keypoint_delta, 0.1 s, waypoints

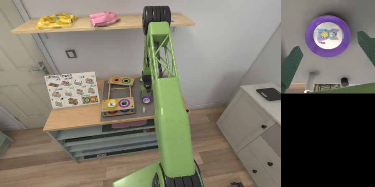R 57 856 842, 0 100 0, 91 0 40, 104. Base. Camera 921, 0 69 72, 100 0 0

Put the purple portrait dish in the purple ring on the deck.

R500500500504500501496499499 B500501500
